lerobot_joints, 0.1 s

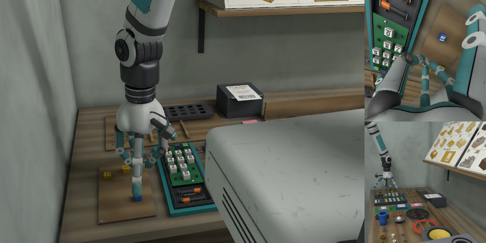R joints -31 40 113 2 26 -29, 473 250 882, 2 3 -100, 53 85 3, 15, tips 0 -15 147, 105 -34 136, 9 13 147, -9 13 147, -107 -34 134. Torso joints 762. Base. Camera -133 320 1289, 86 -23 -46, -25 -97 0
{"j1.pos": -30.6, "j2.pos": 39.6, "j3.pos": 113.2, "j4.pos": 2.1, "j5.pos": 25.5, "j6.pos": -29.2, "grip.pos": 9, "thumb_x.pos": 0.0, "thumb_y.pos": -14.5, "thumb_z.pos": 146.7, "index_x.pos": 105.0, "index_y.pos": -33.9, "index_z.pos": 135.6, "middle_x.pos": 9.3, "middle_y.pos": 12.9, "middle_z.pos": 146.7, "ring_x.pos": -9.3, "ring_y.pos": 13.0, "ring_z.pos": 147.0, "little_x.pos": -106.8, "little_y.pos": -34.5, "little_z.pos": 134.1, "t1.pos": 761.8, "forward.pos": 0.0, "left.pos": 0.0, "turn_left.pos": 0.0}

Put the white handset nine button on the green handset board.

{"j1.pos": -27.0, "j2.pos": 37.4, "j3.pos": 117.5, "j4.pos": 1.7, "j5.pos": 22.2, "j6.pos": -12.4, "grip.pos": 0, "thumb_x.pos": 0.0, "thumb_y.pos": -10.9, "thumb_z.pos": 144.8, "index_x.pos": 103.8, "index_y.pos": -33.5, "index_z.pos": 136.3, "middle_x.pos": 8.1, "middle_y.pos": 10.5, "middle_z.pos": 145.5, "ring_x.pos": -8.0, "ring_y.pos": 10.5, "ring_z.pos": 145.8, "little_x.pos": -104.1, "little_y.pos": -33.3, "little_z.pos": 136.9, "t1.pos": 761.8, "forward.pos": 0.0, "left.pos": -0.1, "turn_left.pos": 0.0}
